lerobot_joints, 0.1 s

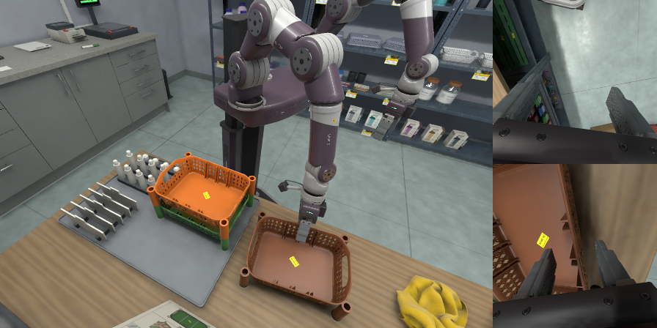R joints 6 29 64 72 -73 14 35, 433 -276 64, 16 -24 -96, -49 82 -29, 56. L joints -5 21 18 107 0 34 5, 424 159 252, 0 0 -100, 0 100 0, 94. Torso joints 832. Base. Camera 567 -671 680, -52 51 -68, 67 74 5
{"right_j1.pos": 5.5, "right_j2.pos": 29.1, "right_j3.pos": 63.6, "right_j4.pos": 72.4, "right_j5.pos": -73.2, "right_j6.pos": 13.7, "right_j7.pos": 35.3, "right_grip.pos": 60, "left_j1.pos": -4.8, "left_j2.pos": 21.2, "left_j3.pos": 18.5, "left_j4.pos": 106.8, "left_j5.pos": -0.1, "left_j6.pos": 33.6, "left_j7.pos": 4.9, "left_grip.pos": 100, "t1.pos": 831.6, "forward.pos": 0.0, "left.pos": 0.0, "turn_left.pos": 0.0}

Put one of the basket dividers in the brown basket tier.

{"right_j1.pos": 5.5, "right_j2.pos": 25.6, "right_j3.pos": 59.4, "right_j4.pos": 79.3, "right_j5.pos": -70.1, "right_j6.pos": 14.0, "right_j7.pos": 32.2, "right_grip.pos": 60, "left_j1.pos": -4.8, "left_j2.pos": 21.1, "left_j3.pos": 18.5, "left_j4.pos": 106.8, "left_j5.pos": -0.1, "left_j6.pos": 33.6, "left_j7.pos": 4.8, "left_grip.pos": 100, "t1.pos": 831.7, "forward.pos": 0.0, "left.pos": -0.1, "turn_left.pos": 0.0}
